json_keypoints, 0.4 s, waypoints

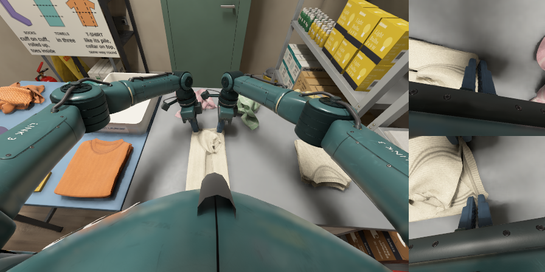R 562 -36 836, -15 14 -98, 99 2 -14, 6. L 559 63 836, -14 -20 -97, 99 -2 -14, 6. Base. Head 3 51. Camera 104 4 1351, 63 3 -78, 5 -100 0
{"right": {"points": [579.2, -52.5, 953.6, 548.7, -36.0, 837.9, 574.7, -35.5, 834.1]}, "left": {"points": [576.1, 87.5, 952.4, 572.3, 63.0, 834.2, 546.5, 63.5, 837.8]}, "base": [0.0, 0.0, 0.000], "head": [0.052, 0.892]}

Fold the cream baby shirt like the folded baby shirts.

{"right": {"points": [580.1, -53.3, 950.6, 552.2, -36.9, 834.6, 573.3, -36.5, 831.5]}, "left": {"points": [577.1, 88.7, 949.4, 573.8, 64.0, 831.2, 546.9, 64.5, 835.0]}}
